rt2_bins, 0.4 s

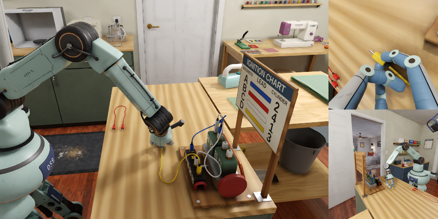R 547 16 879, 11 56 -82, -16 -80 -57, 19, tips 0 28 103, 12 -3 142, -11 -3 141. Base. Camera 452 -806 1514, 11 86 -50, 99 -13 -1

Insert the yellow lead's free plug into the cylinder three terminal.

0 128 128 128 128 128 128 208 128 128 128 127 129 128 131 131 126 128 128 128
